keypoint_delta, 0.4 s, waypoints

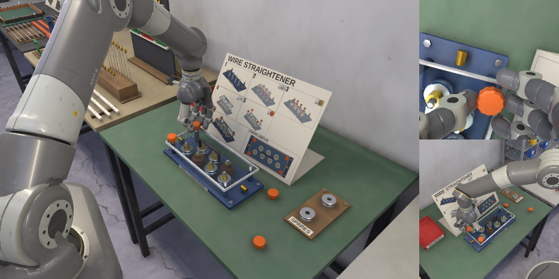R -71 632 941, 0 100 0, 62 0 79, 27, tips 0 -24 175, 30 16 176, 0 26 178, -30 14 176. Base. Camera 725, -2 60 80, 100 4 0

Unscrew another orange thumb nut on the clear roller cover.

R499500502537500507464500496t500511497i500501501m500490497r500501500 B500500500
